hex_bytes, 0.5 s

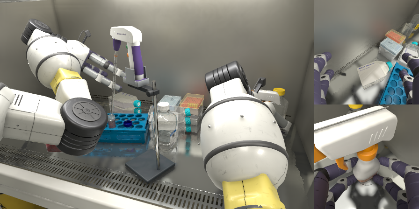R 344 427 672, 53 73 43, 63 0 -77, 56, tips 30 -35 234, 29 47 235, -29 31 232, -29 -43 234. L -216 282 986, 71 60 36, 44 1 -90, 202, tips 29 117 235, 29 -117 234, -29 -117 234, -29 117 234. Camera 501, -2 41 91, 100 5 0

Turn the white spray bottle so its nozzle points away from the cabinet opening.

8017EA80355F7FAACCCBE800800800800800800800800800800800800800800800800800800000800800800800800800800800800800800800
